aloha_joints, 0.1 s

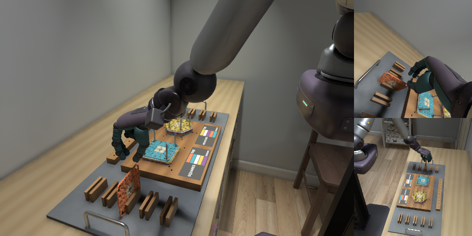R joints -58 50 -26 112 48 -17 -5, 516 242 134, 16 -2 -99, 99 0 16, 14, tips 15 32 124, 24 61 126, 6 61 125, -10 40 66, -21 39 60. Torso joints 806. Base. Camera 277 588 421, 30 -85 -43, -94 -34 0
[-1.019, 0.867, -0.456, 1.949, 0.844, -0.303, -0.082, 0.15, 0.015, 0.032, 0.124, 0.024, 0.061, 0.126, 0.006, 0.061, 0.125, -0.010, 0.040, 0.066, -0.021, 0.039, 0.060, 0.806, 0.000, 0.000, 0.000]

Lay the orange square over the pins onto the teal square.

[-1.075, 0.949, -0.413, 1.938, 0.864, -0.448, 0.004, 0.15, 0.015, 0.031, 0.124, 0.024, 0.061, 0.126, 0.006, 0.061, 0.125, -0.010, 0.040, 0.066, -0.021, 0.039, 0.060, 0.805, 0.000, 0.000, 0.000]
